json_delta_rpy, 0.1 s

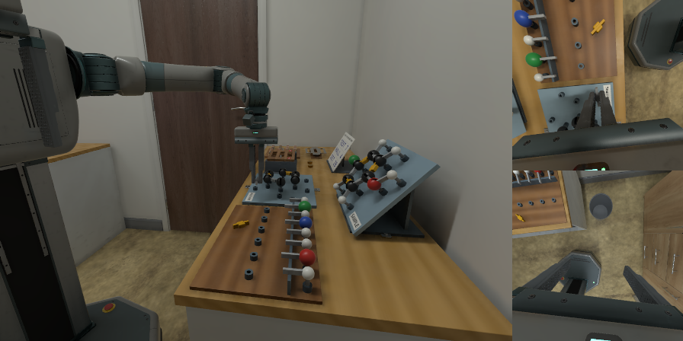R 452 -172 288, 0 0 -100, 0 -100 0, 128. L 520 400 79, 0 -1 -100, -95 -31 0, 11. Base. Camera 834 -285 337, -40 87 -29, 91 42 -2

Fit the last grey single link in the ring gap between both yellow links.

{"left": {"position": {"x": -0.2, "y": 21.9, "z": 0.1}, "rotation": {"roll": 0.0, "pitch": 0.1, "yaw": -6.6}, "grip": 0.06}}
